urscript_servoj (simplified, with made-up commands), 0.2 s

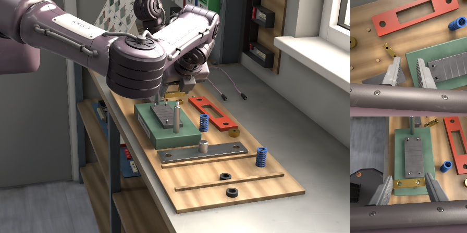R joints 72 51 -76 105 -61 15 -128, 468 -54 173, -2 65 -76, 100 4 0, 56. L joints 80 50 -85 106 -72 -18 -58, 528 169 133, 32 -11 -94, -34 -94 0, 28. Torso joints 765. Base. Camera 60 -1318 698, 28 87 -41, 95 -30 3
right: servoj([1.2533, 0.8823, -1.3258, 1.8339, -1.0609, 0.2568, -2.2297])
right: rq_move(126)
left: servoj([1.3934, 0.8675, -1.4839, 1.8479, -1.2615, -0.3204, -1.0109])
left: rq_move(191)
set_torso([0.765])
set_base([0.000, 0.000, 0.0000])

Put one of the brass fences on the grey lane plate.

right: servoj([1.2742, 0.7407, -1.3642, 1.7921, -1.0230, 0.1827, -2.1453])
right: rq_move(149)
left: servoj([1.3929, 0.8582, -1.4819, 1.8197, -1.2976, -0.3518, -0.8687])
set_base([0.000, 0.000, -0.0001])
